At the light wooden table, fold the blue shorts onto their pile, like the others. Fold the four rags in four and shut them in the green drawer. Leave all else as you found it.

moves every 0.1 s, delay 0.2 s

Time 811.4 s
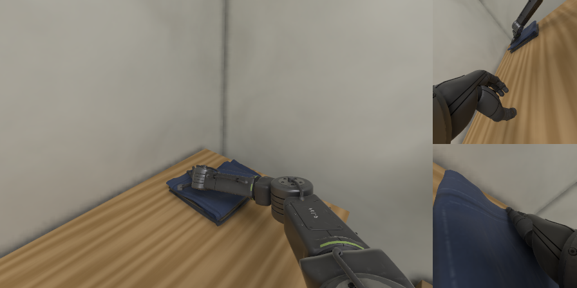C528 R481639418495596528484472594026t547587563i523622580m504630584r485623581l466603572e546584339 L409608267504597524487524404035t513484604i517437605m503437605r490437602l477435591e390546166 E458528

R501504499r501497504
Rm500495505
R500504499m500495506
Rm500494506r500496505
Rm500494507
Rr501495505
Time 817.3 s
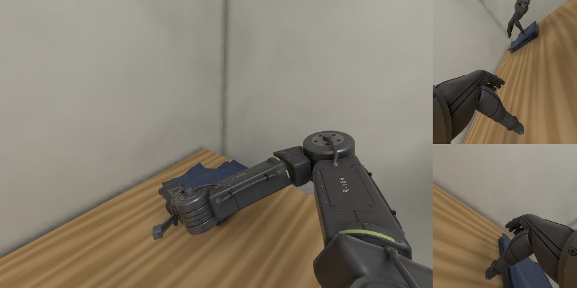C528 R467605354477591533448459575080t513489603i518590604m504590605r489590602l477588586e562556339 L409606266504597524487524404081t512510603i517411604m503411606r489410603l477413586e391550162 E458528

R499496495500489501500 L500496496
R499497495500491501500 L500497497
R499498497500492501500 L500497498e501505498
R500498497
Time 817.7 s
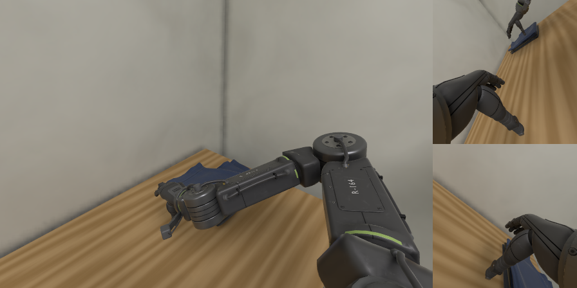C528 R467604352472591530439459567080t513489603i518590604m504590605r489590602l477588586e566556338 L408605265503597524487524404081t512511603i517411604m503411606r489410603l477413586e392551160 E458528

hold
R501499499
hold
L501499499
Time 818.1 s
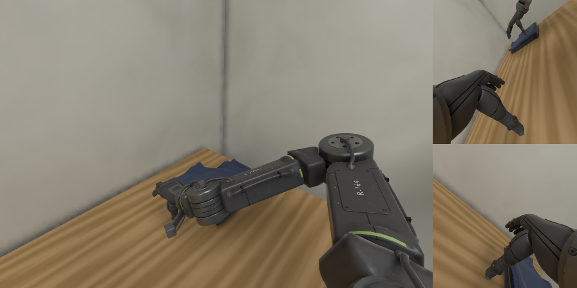C528 R466603351471591529436459565080t513489603i518590604m504590605r489590602l477588586e567556337 L408604265504597524487524404081t512510603i517411604m503411606r489410603l477413586e392552160 E458528

hold
B496501500
B489504500
L501499498 B480507500
R501497496501500500500 B471510500
B463512500
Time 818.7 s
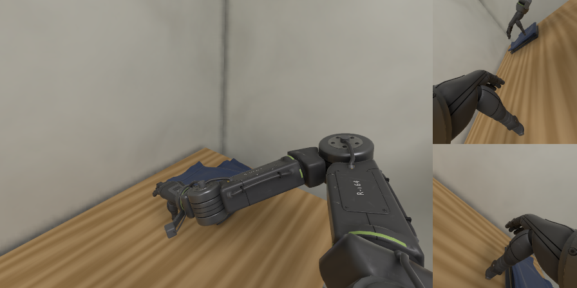C528 R467603351471591529436459565080t513489603i518590604m504590605r489590602l477588586e569556335 L409604264504597523487524404081t512510603i517411604m503411606r489410603l477413586e393552157 E458528

B456514500
B449517500
B443519500
B438521499
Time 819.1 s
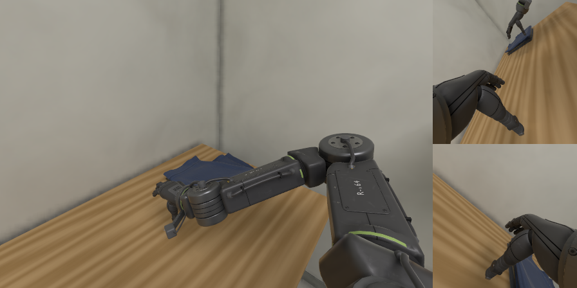C528 R466603351471591529436459565080t513489603i518590604m504590605r489590602l477588586e569556334 L409604264504597524487524404081t512510603i517411604m503411606r489410603l477413586e393552156 E458528

B435521499
R501499499 B433522500
B431523500
B431523500
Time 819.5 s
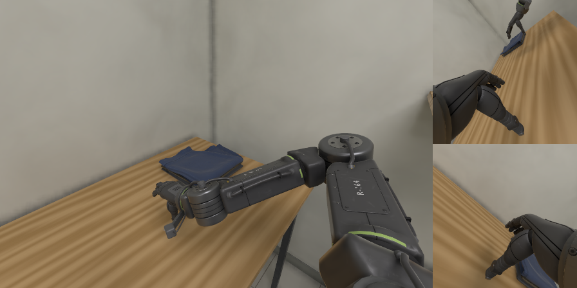C528 R466603351471591529436459565080t513489603i518590604m504590605r489590602l477588586e569556334 L408604264504597524487524404081t512510603i517411604m503411606r489410603l477413586e394552156 E458528

B432523500
B434522500
B437521500
B441519500
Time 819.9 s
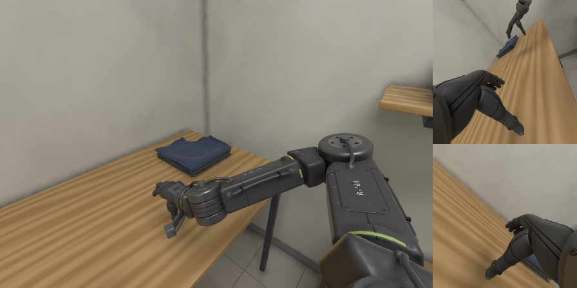C528 R466603351471591529436459565080t513489603i518590604m504590605r489590602l477588586e568556334 L408604265504597524487524404081t512510603i517411604m503411606r489410603l477413586e393552157 E458528

B447518500
B453516499
B460513499
B468510500
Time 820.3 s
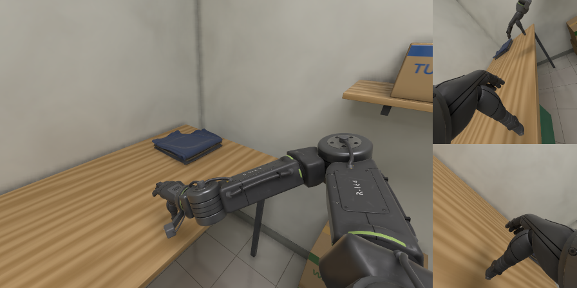C528 R466603352471591529436459565080t513489603i518590604m504590605r489590602l477588586e567556336 L408604265503597524487524404081t512510603i517411604m503411606r489410603l477413586e392552158 E458528

B477508500
B485505500
hold
hold
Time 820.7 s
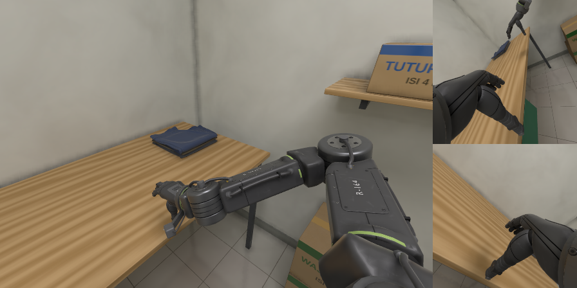C528 R466603352471591529436459565080t513489603i518590604m504590605r489590602l477588586e567556338 L408604265503597524487524404081t512510603i517411604m503411606r489410603l477413586e391552160 E458528

hold
hold
hold
hold
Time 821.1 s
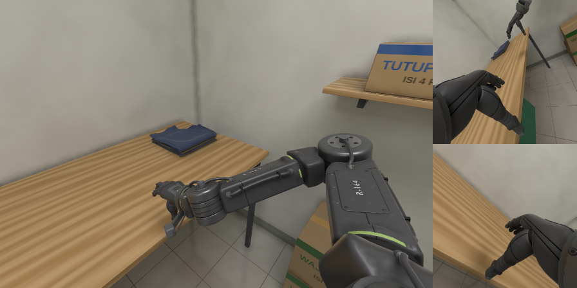C528 R466603351471591529436459565080t513489603i518590604m504590605r489590602l477588586e567556337 L408604265504597524487524404081t512510603i517411604m503411606r489410603l477413586e392552159 E458528

hold
hold
hold
hold
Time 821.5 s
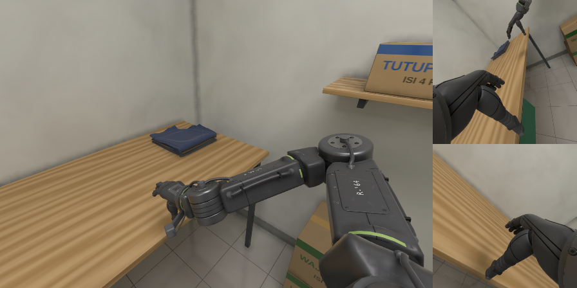C528 R466603351471591529436459565080t513489603i518590604m504590605r489590602l477588586e567556338 L408604265504597524487524404081t512510603i517411604m503411606r489410603l477413586e392552160 E458528

hold
R501499499
hold
hold
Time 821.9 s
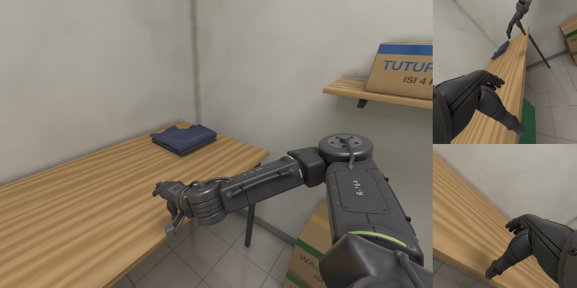C528 R466603351471591529436459565080t513489603i518590604m504590605r489590602l477588586e567556337 L408604265504597524487524404081t512510603i517411604m503411606r489410603l477413586e392552160 E458528

hold
hold
hold
hold
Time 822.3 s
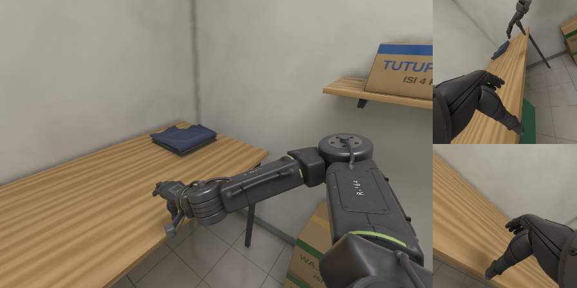C528 R466603351471591529436459565080t513489603i518590604m504590605r489590602l477588586e567556337 L408604265504597524487524404081t512510603i517411604m503411606r489410603l477413586e392552160 E458528

done
